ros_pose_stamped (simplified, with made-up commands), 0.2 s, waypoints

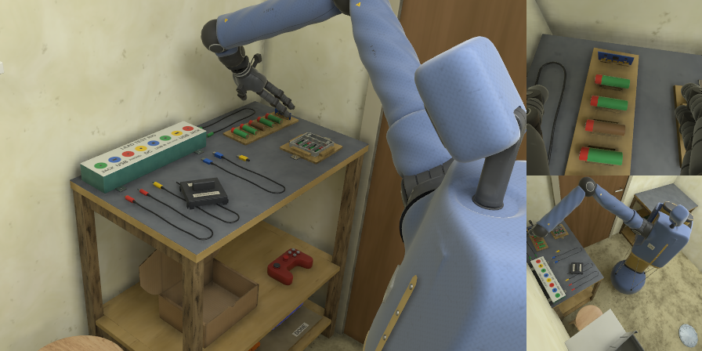R 554 -1009 95, -31 -57 -76, -90 43 5, 152, tips 0 -92 177, 15 91 178, -15 90 178. Base. Camera 257 765 858, 14 -86 -50, -98 -19 6
pose: {position: {x: 0.5541, y: -1.0093, z: 0.0949}, orientation: {x: 0.511, y: -0.787, z: 0.163, w: 0.305}}
gripper: {position: 0.1523}
thumb: {thumb_x: 0.0000, thumb_y: -0.0918, thumb_z: 0.1767}
index: {index_x: 0.0152, index_y: 0.0905, index_z: 0.1781}
middle: {middle_x: -0.0152, middle_y: 0.0902, middle_z: 0.1782}
base: {forward: 0.0000, left: 0.0000, turn_left: 0.000}

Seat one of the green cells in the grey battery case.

pose: {position: {x: 0.5518, y: -1.0149, z: 0.0962}, orientation: {x: 0.512, y: -0.777, z: 0.167, w: 0.326}}
thumb: {thumb_x: 0.0000, thumb_y: -0.0917, thumb_z: 0.1767}
index: {index_x: 0.0152, index_y: 0.0901, index_z: 0.1782}
base: {forward: 0.0001, left: 0.0002, turn_left: 0.000}
